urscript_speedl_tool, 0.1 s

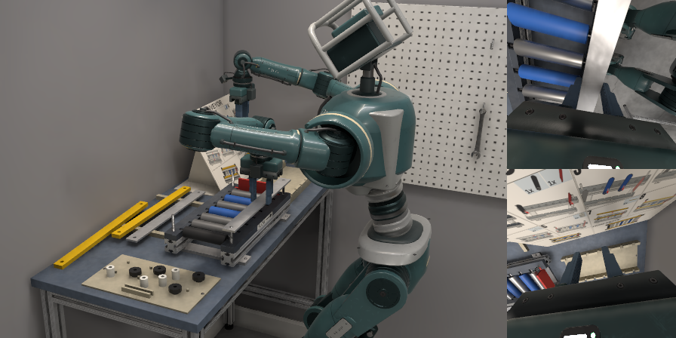R -33 566 2065, 0 100 1, 42 -1 91, 38. L 29 667 1591, 1 100 0, 91 -1 -41, 35. Base. Camera 1586, 0 34 94, 100 -1 0

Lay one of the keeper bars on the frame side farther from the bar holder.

speedl(in_tool([0.000, 0.000, 0.000, 0.00, 0.00, 0.00]), a=5) # right
rq_move(167) # right
speedl(in_tool([-0.001, 0.000, 0.020, 0.00, 0.00, 0.00]), a=5) # left
rq_move(255) # left
set_base([0.000, 0.000, 0.00])
